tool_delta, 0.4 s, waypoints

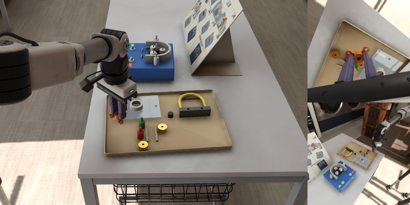R -98 649 732, 0 100 1, -74 -1 68, 22. Base. Camera 750, 0 64 77, 100 0 0

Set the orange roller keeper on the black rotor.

R422538457500500466479 B500500500
